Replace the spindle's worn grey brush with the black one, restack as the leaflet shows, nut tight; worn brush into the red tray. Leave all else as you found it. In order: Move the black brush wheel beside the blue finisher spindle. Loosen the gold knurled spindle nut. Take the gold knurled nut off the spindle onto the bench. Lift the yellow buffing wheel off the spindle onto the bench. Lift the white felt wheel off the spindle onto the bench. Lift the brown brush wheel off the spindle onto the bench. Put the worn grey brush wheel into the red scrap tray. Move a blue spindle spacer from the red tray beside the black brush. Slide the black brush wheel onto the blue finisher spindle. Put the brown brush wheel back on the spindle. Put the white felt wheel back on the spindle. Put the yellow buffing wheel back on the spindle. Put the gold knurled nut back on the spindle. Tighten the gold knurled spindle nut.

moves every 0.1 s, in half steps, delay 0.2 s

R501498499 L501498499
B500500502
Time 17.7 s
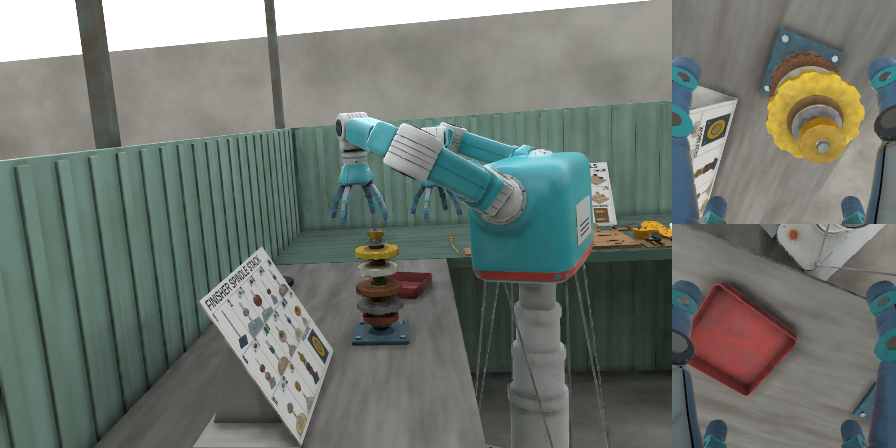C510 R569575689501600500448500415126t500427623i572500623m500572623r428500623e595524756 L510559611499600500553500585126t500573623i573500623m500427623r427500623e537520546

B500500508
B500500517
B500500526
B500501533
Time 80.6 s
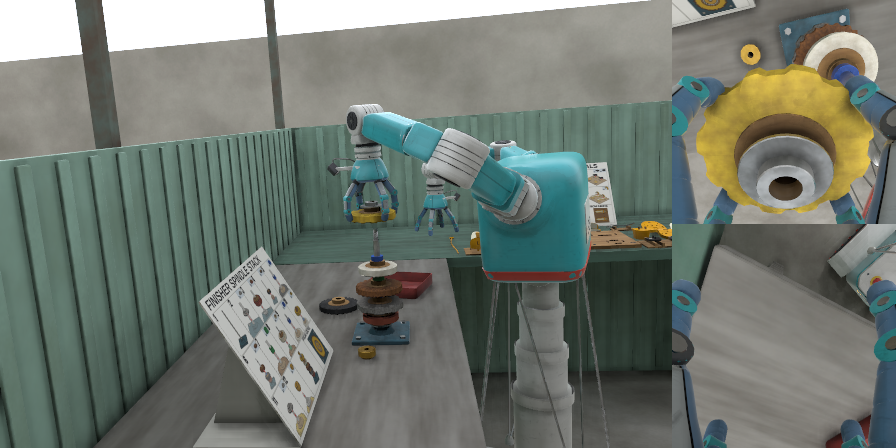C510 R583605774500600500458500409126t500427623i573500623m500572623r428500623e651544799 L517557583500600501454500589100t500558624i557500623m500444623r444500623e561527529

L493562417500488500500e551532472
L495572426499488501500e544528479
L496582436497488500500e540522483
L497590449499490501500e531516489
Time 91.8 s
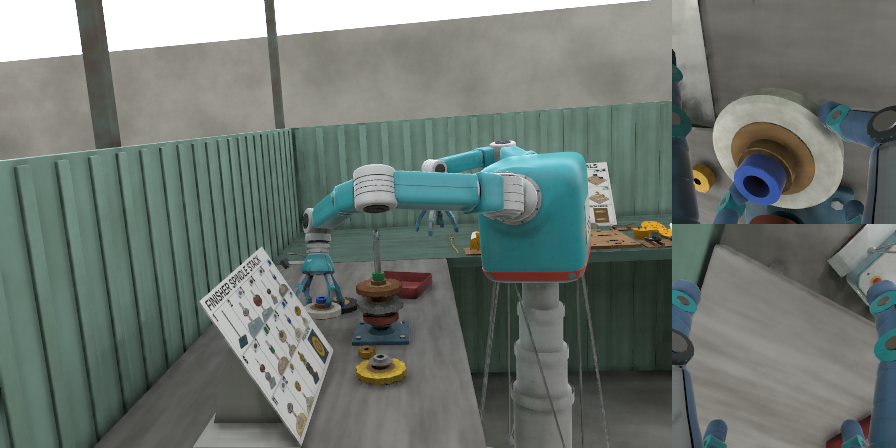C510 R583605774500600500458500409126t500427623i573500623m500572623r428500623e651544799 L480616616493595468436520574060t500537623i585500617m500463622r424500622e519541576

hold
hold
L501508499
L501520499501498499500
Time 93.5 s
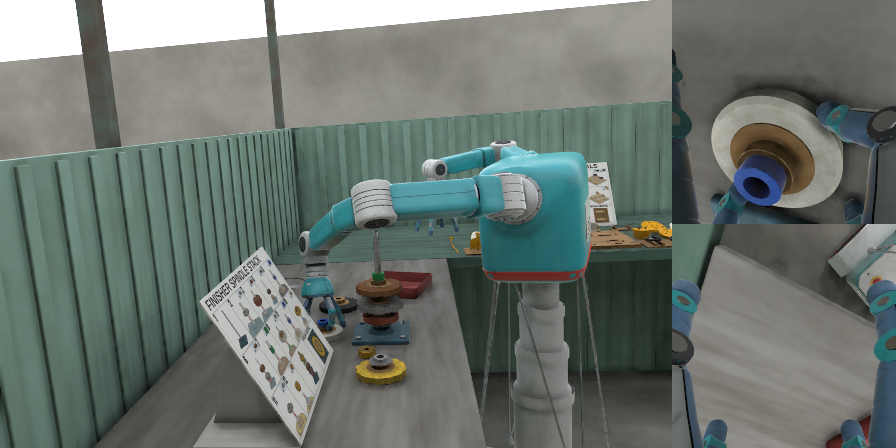C510 R583605774500600500458500409126t500427623i573500623m500572623r428500623e651544799 L479630616499596472436521574061t500537623i585500617m500462622r424500622e517550578

Lt500503500m500498501
L503504497t500503499m500497500
L503498497t500508500i503500498m500493501r496500498
L501478499t500515500i506500496m500482501r491500495
Re500498500 L501450499t500516500i508500494m500477500r484500490e504468493
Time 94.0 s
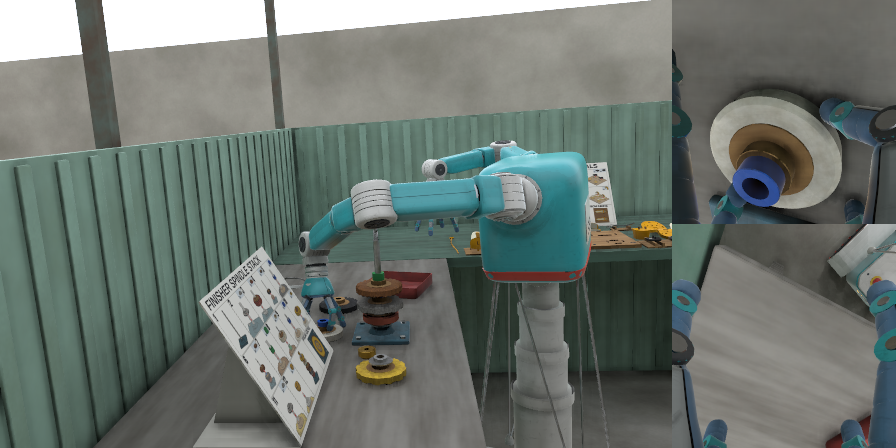C510 R583605774500600500458500409126t500427623i573500623m500572623r428500623e651544799 L479630616499596472436521574067t500540623i585500617m500460622r424500622e517549577

L500410500500502503500t500512500i507500495m500486500r484500489
L501378499500504503500i506500495m500495500r489500492
L504366499499506501500i503500497m500501500r494500495
L510362499499510501500i503500497m500502500
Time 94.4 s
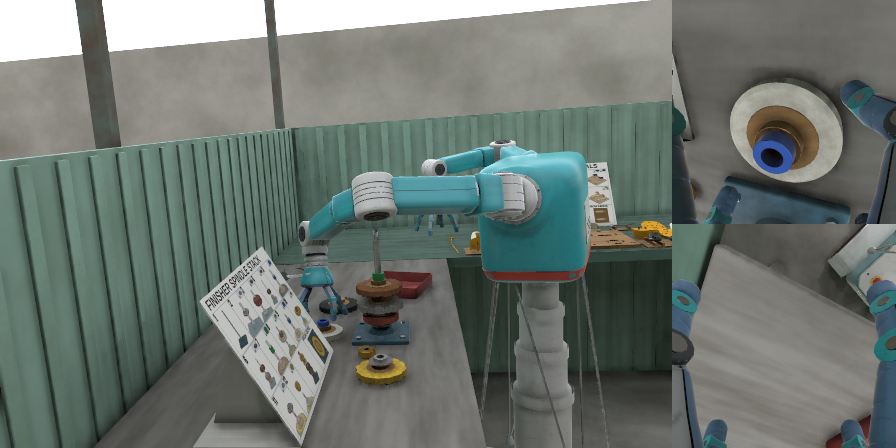C510 R583605774500600500458500409126t500427623i573500623m500572623r428500623e651543799 L479617616498596473436520575104t500557623i592500612m500440623r408500612e519540574

L514362500499512501500i503500497r498500498
L520364497499512501500i503500497
L530366496499512501500i505500495e527442485
L544370496499514501500i503500497
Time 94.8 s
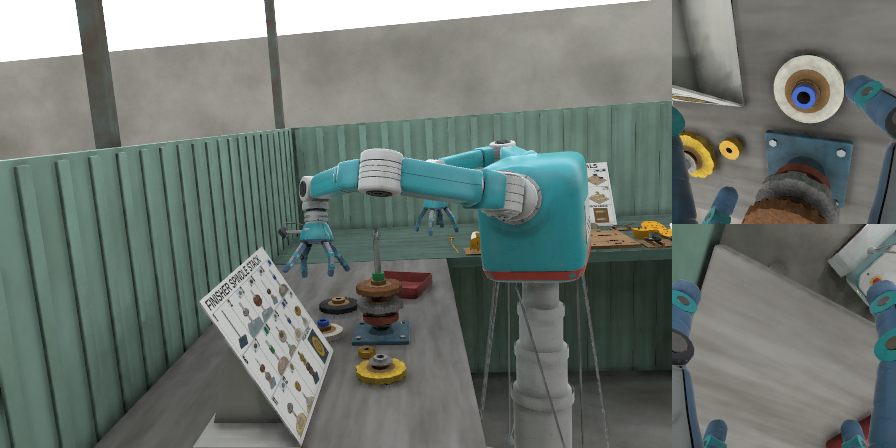C510 R583605774500600500458500409126t500427623i573500623m500572623r428500623e651544799 L482587616494596472442519579103t500558623i592500612m500442623r405500609e524527570

L562380495500516503500
L581394491500518503500i503500497
L600426488500520503500i506500495
L612460488497520503500
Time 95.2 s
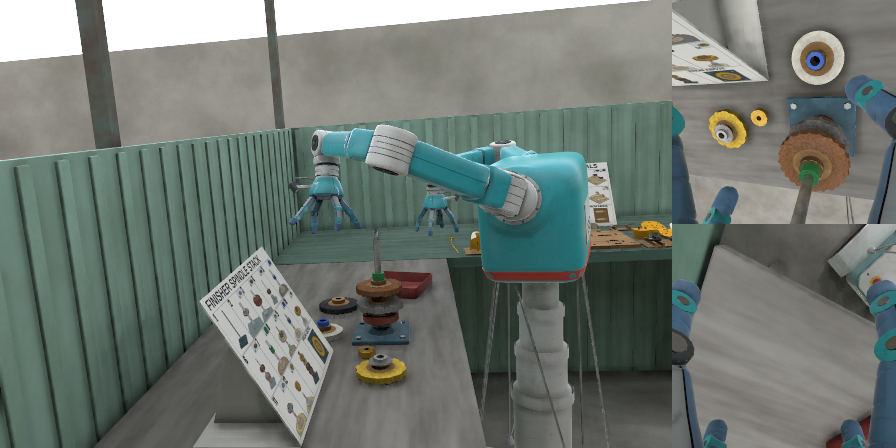C510 R583605774500600500458500409126t500427623i573500623m500572623r428500623e651544799 L493561615489596473451518585103t500558623i592500612m500442623r404500608e531517564

L598498488499516501500i503500497
L572532491500510500500i502500498
L541570496500506500500e506510483
L517598497i502500498
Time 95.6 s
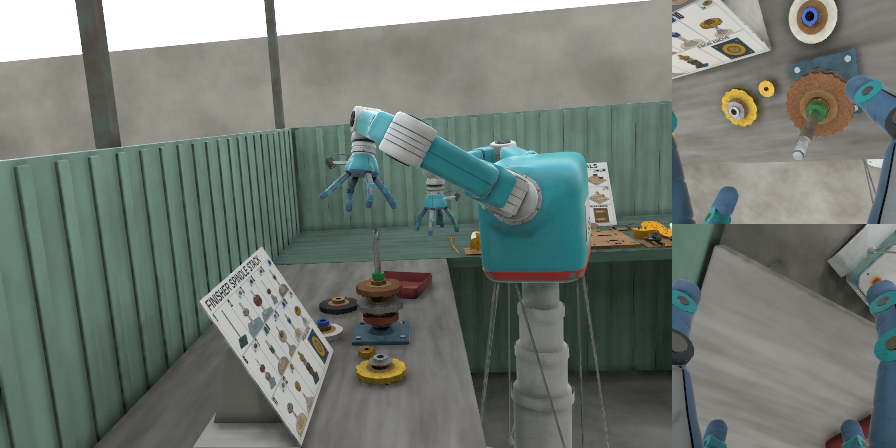C510 R583605774500600500458500409126t500427623i573500623m500572623r428500623e651544799 L514555612482595475463518591103t500558623i595500610m500442623r404500608e537515556

L506616500i503500497
L503620500
L504596499501500499500
L504566499
